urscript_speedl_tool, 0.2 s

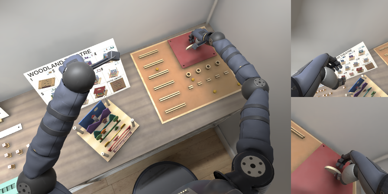R 271 1018 685, -4 100 8, -39 -9 92, 19, tips 15 30 125, 24 64 125, 7 64 125, -10 40 66, -22 39 59. L -200 636 300, 0 100 0, 56 0 -83, 30, tips 15 -24 124, 21 -69 126, 4 -69 125, -12 -70 122, -27 -72 109. Base. Camera 1083, 0 94 33, 100 0 0

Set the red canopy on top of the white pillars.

speedl(in_tool([-0.002, -0.002, 0.070, 0.00, 0.00, 0.00]), a=5) # right
rq_move(205) # right
set_thumb([0.000, 0.000, 0.000]) # right
set_index([0.000, 0.000, 0.000]) # right
set_middle([0.000, 0.000, 0.000]) # right
set_ring([0.000, 0.000, 0.000]) # right
set_little([0.000, 0.000, 0.000]) # right
speedl(in_tool([0.000, 0.000, 0.000, 0.00, 0.00, 0.00]), a=5) # left
rq_move(177) # left
set_thumb([0.000, 0.000, 0.000]) # left
set_index([0.000, 0.000, 0.000]) # left
set_middle([0.000, 0.000, 0.000]) # left
set_ring([0.000, 0.000, 0.000]) # left
set_little([0.000, 0.000, 0.000]) # left
set_base([0.000, 0.000, 0.00])
